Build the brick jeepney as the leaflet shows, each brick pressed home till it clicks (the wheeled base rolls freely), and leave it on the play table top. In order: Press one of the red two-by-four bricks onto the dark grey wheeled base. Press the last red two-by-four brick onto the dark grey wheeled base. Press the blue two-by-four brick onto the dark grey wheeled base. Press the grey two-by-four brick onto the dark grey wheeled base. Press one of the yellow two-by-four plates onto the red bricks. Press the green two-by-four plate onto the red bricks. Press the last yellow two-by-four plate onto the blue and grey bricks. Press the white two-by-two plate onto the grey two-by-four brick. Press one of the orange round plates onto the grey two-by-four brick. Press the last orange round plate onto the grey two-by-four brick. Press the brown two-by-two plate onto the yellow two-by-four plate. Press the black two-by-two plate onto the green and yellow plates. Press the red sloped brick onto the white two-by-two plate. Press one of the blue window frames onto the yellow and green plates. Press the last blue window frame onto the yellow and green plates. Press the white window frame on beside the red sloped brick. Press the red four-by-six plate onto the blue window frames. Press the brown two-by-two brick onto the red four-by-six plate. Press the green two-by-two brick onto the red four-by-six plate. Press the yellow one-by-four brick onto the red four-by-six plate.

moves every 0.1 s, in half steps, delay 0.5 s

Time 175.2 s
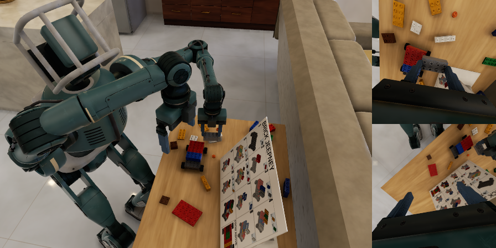C545 R489633373501600500556499583110e422592341 L513704435500600499599500488056e508648510

L479526476
L490516490497502500500
hold
hold
hold
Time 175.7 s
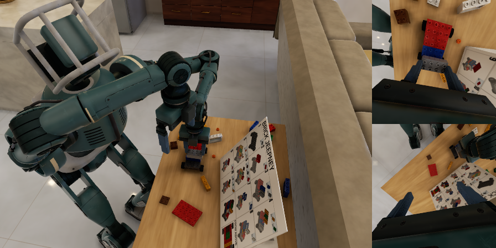C545 R489633373501600500556499583110e422592341 L497710418499600500598501478056e517650490

hold
hold
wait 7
L503514500501500501500
L503526500
L503524500
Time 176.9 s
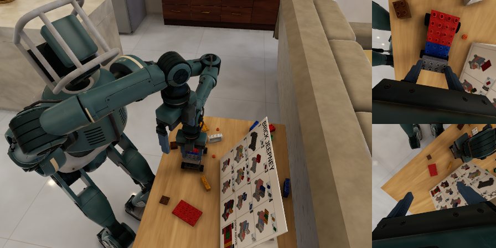C545 R489633373501600500556499583110e422592341 L496711416499600498597500477056e518651489

L501516501
L499510501
L499508501
L499508501
L499508501
L500514503
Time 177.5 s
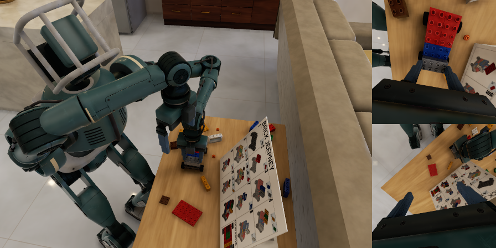C545 R489633373501600500556499583110e422592341 L496716417499600499597501477056e518653489

L501524504
L503534506
L501536507
L503538508
L501536507
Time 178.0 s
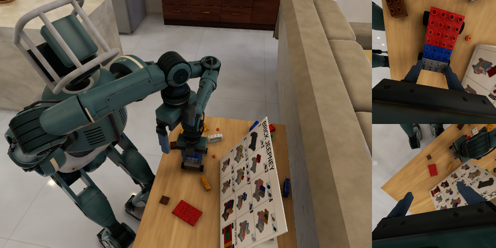C545 R489633373501600500556499583110e422592341 L496718417499600498597501477056e517654489

L501520504
L500504500e503492494
L499500499e503490492
Le501498496
L500500500
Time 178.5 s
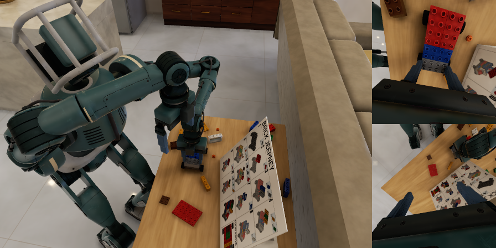C545 R488633373501600500556499583110e422592341 L496719417499600498597501477057e517655490

hold
hold
hold
L500500500500500500510
L500500500500500500508
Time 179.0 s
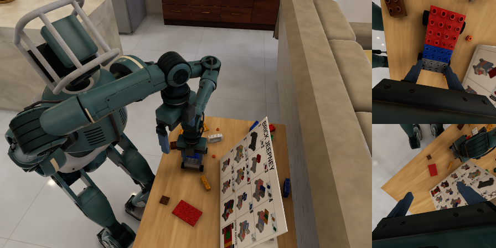C545 R489633373501600500556499583110e422592341 L496719417499600499597501477056e518654489

hold
hold
hold
hold
L501488504
L504476513500498500475
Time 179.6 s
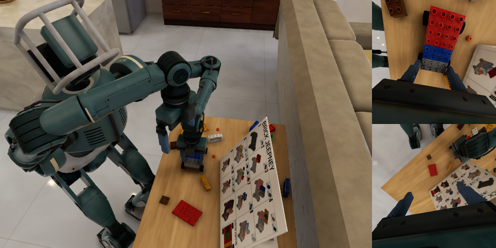C545 R489633373501600500556499583110e422592341 L496719417499600499597501477064e517654489

L511472540500494500500
L516476566500488500500
L521486586500482500500
L523494593500478500500
L523502596500472500500
L521508598503468500500
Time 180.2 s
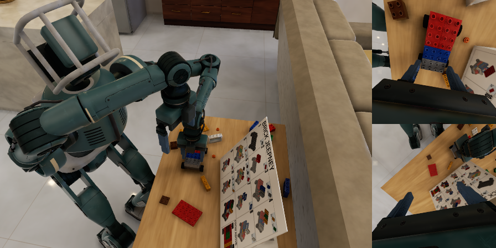C545 R489633373501600500556499583110e422592341 L497715421499600499598501479055e516652494

L523514596503468500500
L524518598500466500500
L523522593500468500500
L523528590500470500500
L521536583501474501500
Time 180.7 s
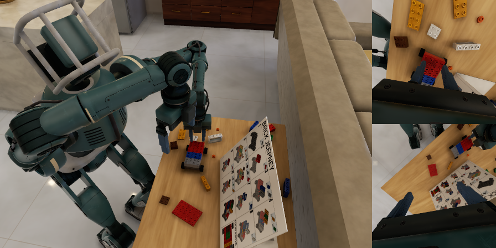C545 R489633373501600500556499583110e422592341 L503713446499600498600501503039e500650521

Re501500499 L517540574503480500500e451494527
L511536551501486499500
L507528527500492500500
L503516511500496500500
hold
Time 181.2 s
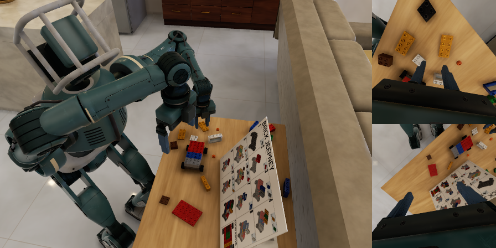C545 R489633373501600500556499583110e422592341 L509720470499600498595501531039e479646537

hold
hold
hold
L499508499500500500490
L499516499
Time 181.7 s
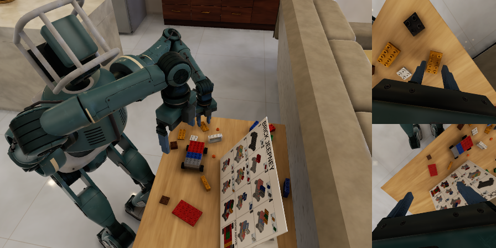C545 R489633373501600500556499583110e422592340 L511726478500600498592501538039e474646539

L500516500
L500512500
hold
hold
L501500499500500500470
hold
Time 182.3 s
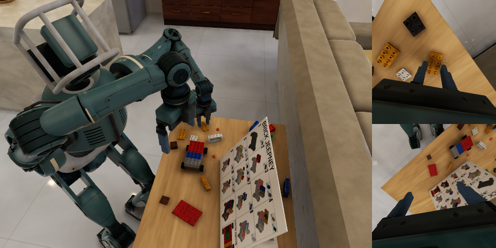C545 R489633373501600500556499583110e422592340 L510728478500600498592501538029e475646539

hold
hold
hold
hold
L499486499500496500500
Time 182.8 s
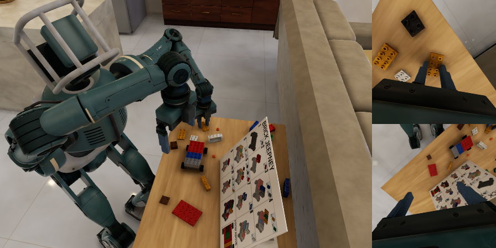C545 R489633373501600500556499583110e422592341 L511729477500600498592501538025e476646538

L499470493500490500500
L494458480500480500500
L491452466500470500500
L489454455500464500500
L487458448501464501500
L484464442500464503500
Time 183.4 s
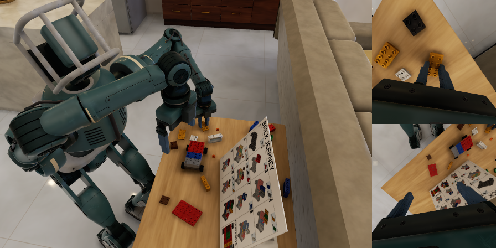C545 R489633373501600500556499583110e422592341 L510726477500600498591501542024e475646539

L486470438499462501500
L486476435500462500500
L483480435500462500500
L483488432500462500500
L484496434500462500500
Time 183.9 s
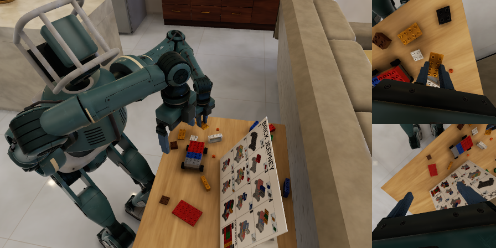C545 R489633373501600500556499583110e422592341 L507714465499600499573501568024e483647535

L486506443500462500500
L489512455499464501500e537500460
L491516472499470501500
L497514486499478499500
hold
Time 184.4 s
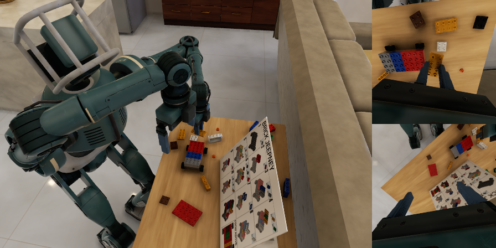C545 R489633373501600500556499583110e422592341 L503710447499600499545501590024e499649522

L499502499500498500500
hold
hold
hold
hold
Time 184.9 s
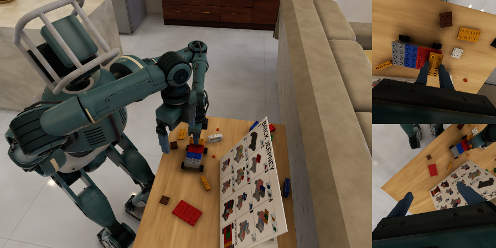C545 R489633373501600500556499583110e422592341 L501713440499600499522501597024e505650515

hold
L503506500
L504512499
L501512499
L500508500
L497506500
L497508500
L499514501
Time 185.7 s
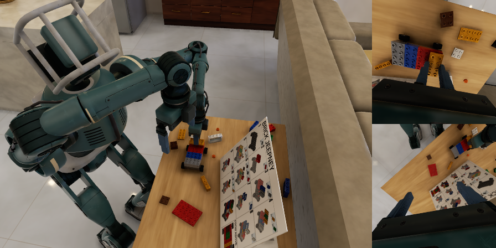C545 R489633373501600500556499583110e422592341 L502715440499600499522501597024e505650515

L501524504500502500500
L501534507
L500538508
L500538508
L500536506
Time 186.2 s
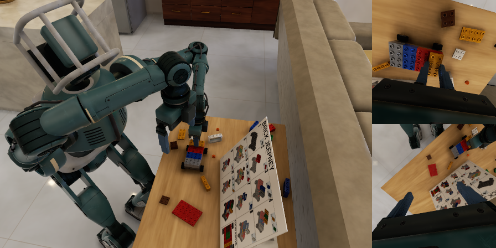C545 R489633373501600500556499583110e422592341 L501716439500600498522502597024e505651514

L500520503
L500504500
L500502500
hold
L500500500
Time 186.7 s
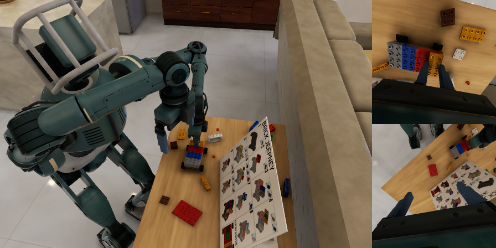C545 R488633373501600500556499583110e422592340 L501717440500600498523502597025e505651515

hold
L500500500500500500510
L500500500500500500508
hold
L500502500
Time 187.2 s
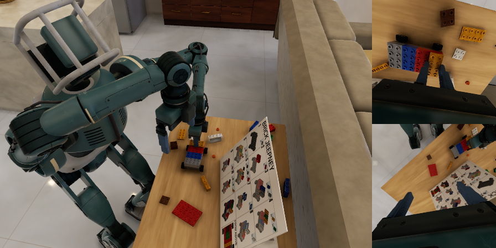C545 R489633373501600500556499583110e422592341 L501717440500600499523501597024e505651515

hold
hold
L501490499
L504480501500502500500
L513480504500512500500
L520484508500524500539
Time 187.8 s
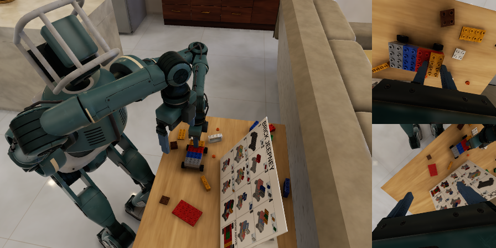C545 R489633373501600500556499583110e422592341 L501717440500600499523501597032e505651515

L530486513500532500500
L537490517500536500500
L541492518500538500500
L542494520500536500500
L544496518500536500500
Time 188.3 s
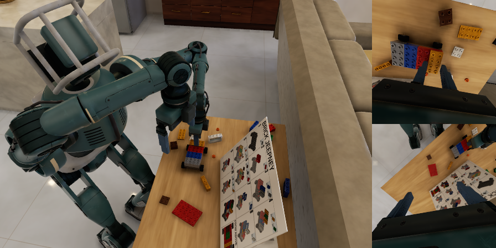C545 R489633373501600500556499583110e422592341 L503713440499600499530501595032e504650516

L547498518500538500500
L548500517501538499500
L547500515501538499500
L547500513500538500500
L547502510499536499500
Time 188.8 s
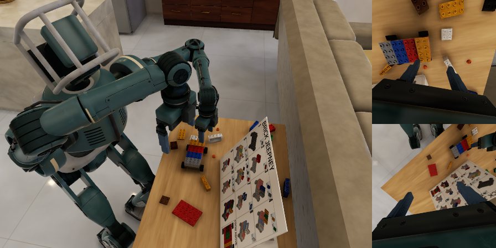C545 R489633373501600500556499583110e422592341 L514711445499600499560502580071e501649520

L547504507499536499500
L548504506500538500500e511496489
L550504504501538499500e513496484
L549504501501538499500e514498483
L548506500500538500500e516498482
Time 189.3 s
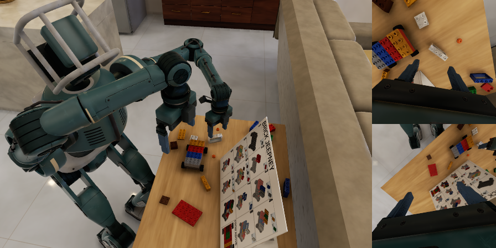C545 R489633373501600500556499583110e422592341 L527711449499600499584501554071e501649520

L549508499500536500500
L548508497500534500500
L549508493500532497500
L557510489500520497500
L568516483500508500500
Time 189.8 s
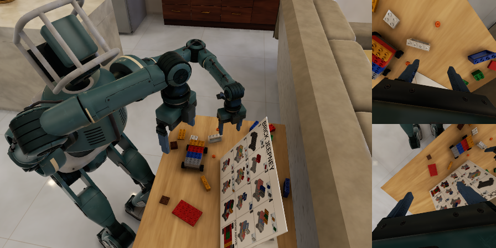C545 R489633373501600500556499583110e422592340 L540712450499600499598501521071e505649515

L579524474500502500500
L586528467
L582534466
L571540466
L551536474
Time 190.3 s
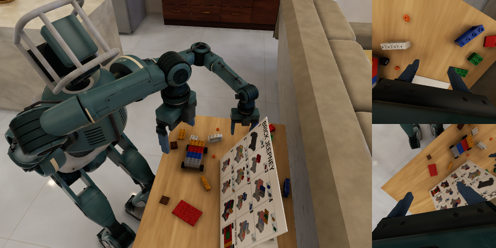C545 R489633373501600500556499583110e422592341 L555715449500600499600500495071e511650506

L531528486
L514516494
hold
L500500500
hold
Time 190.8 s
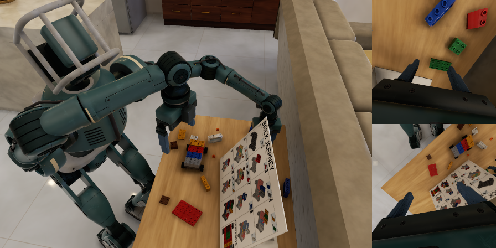C545 R489633373501600500556499583110e422592341 L577724440500600499600500495071e518656484

hold
L499508499500500500490
L497516497
L497516497
L499510499
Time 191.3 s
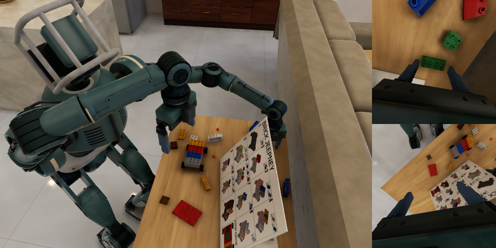C545 R489633373501600500556499583110e422592341 L579727439500600499600500495071e519657482

L500506500
hold
hold
L500500500500500500460
L500500500500500500460
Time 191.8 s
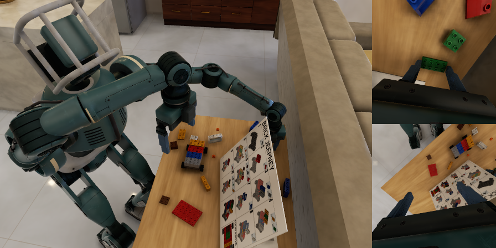C545 R489633373501600500556499583110e422592341 L579729439500600499600500495061e519658481

L500500500500500500460
L500500500500500500490
L500500500500500500490
L500500500500500500490
hold
